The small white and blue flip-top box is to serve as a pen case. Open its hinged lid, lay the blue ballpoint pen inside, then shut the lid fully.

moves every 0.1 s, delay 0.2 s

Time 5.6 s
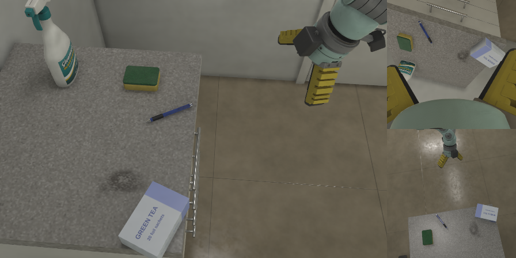C556 R549624365466593511530522407087e581570397

hold
R498498499499503500500
R494495498496507499500
R490491496494511499500
R488488495492514498500
R486487493491516498500
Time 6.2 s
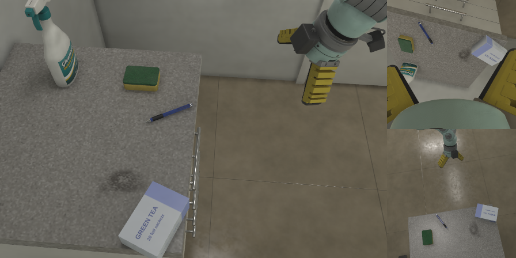C556 R547623364467594510524519405087e581570396

R485487494491518498500
R486487493491518498500
R486486493491518499500e489496494
R486486493491517499500e485492498
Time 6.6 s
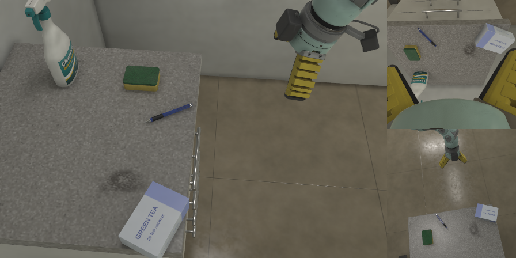C556 R542618362472596506501506400087e578570393

R486487494491517498500e483489501
R485486493491517498500e482487501
R486487494491518498500e483487502
R486487494491517498500e484487502
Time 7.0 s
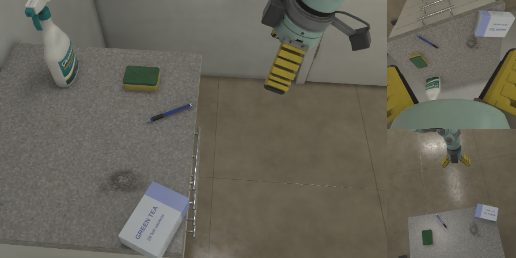C556 R536612359475597499476493403087e572567392

R486486493491517498500e485486503
R486486493490517498500e486486503
R486487493490518498500e488488502
R485486493491518499500e488488500
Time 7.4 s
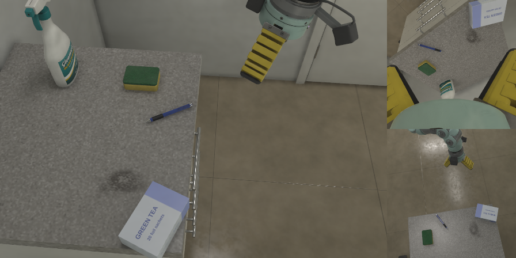C556 R530607356477597493453483414087e565562393

R486486493491517499500e490491499
R486487494491517498500
R486487494490517498500
R485486493491517498500
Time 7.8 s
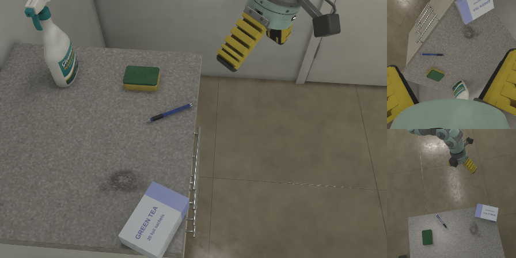C556 R524601353477596486432474431087e561557393

R485486494491518498500
R485486493491518498500
R486486494490518499500
R486486493490517499500
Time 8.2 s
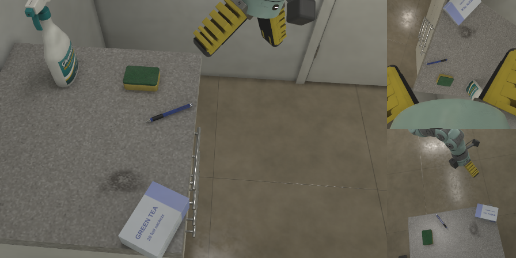C556 R518595350476595479417469455087e557556391

R486487494491517499500
R485487493491517498500
R486486492491517498500
R485485493491518499500
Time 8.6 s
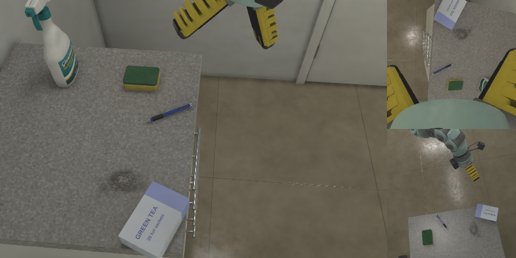C556 R512590348472592473408466481087e554555389

R486486494490518499500
R486487494490518498500
R486487493491517498500
R486487493491517498500
